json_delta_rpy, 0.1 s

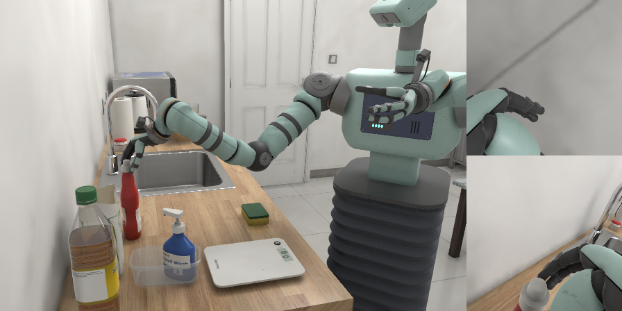R 527 -597 206, 46 -21 -87, -41 -91 0, 44, tips 13 11 105, 18 68 105, 4 68 105. L 450 -12 426, 49 -87 7, -84 -45 31, 81, tips 13 10 103, 18 -89 104, 3 -89 105. Camera 1206 142 543, -82 -49 -30, -52 86 0

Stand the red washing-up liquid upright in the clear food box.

{"right": {"position": {"x": 0.1, "y": -0.2, "z": -0.3}}}
